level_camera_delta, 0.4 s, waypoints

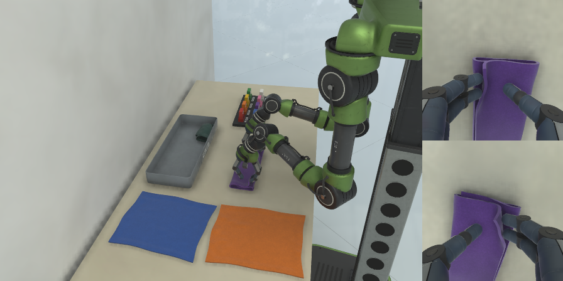R 159 1036 1486, 0 100 0, 100 0 5, 27, tips 0 -23 145, 12 21 146, -12 21 146. L 108 1036 1280, 1 100 0, -96 1 29, 28, tips 0 23 145, 12 -22 146, -12 -22 146. Base. Camera 1080, -2 55 83, 100 4 0

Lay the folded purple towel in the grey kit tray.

R503502500500500500505t500498500i500504500m500503500 L502503499500500500504t500502500i500497500m500497500 B500500500
